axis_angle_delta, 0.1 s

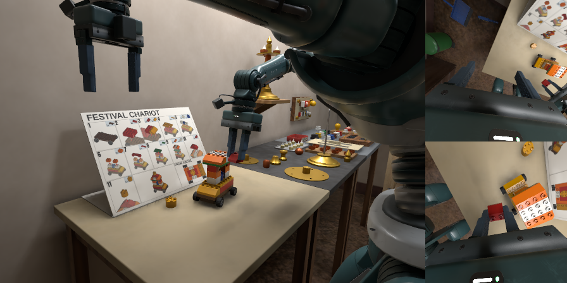R 372 -3 160, 1 17 -98, 99 -12 -1, 30. L 423 332 344, 1 0 -100, 19 -98 0, 88. Base. Camera -24 586 346, 62 -76 -21, -77 -64 3

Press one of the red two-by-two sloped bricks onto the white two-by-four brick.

right position: 2.3 -0.3 1.9; rotation: 0.02 -0.02 1.00 15.0; gripper: 0.1
left position: 0.0 0.0 0.0; rotation: -0.59 -0.77 0.26 0.2
base: 0.0 0.0 0.0
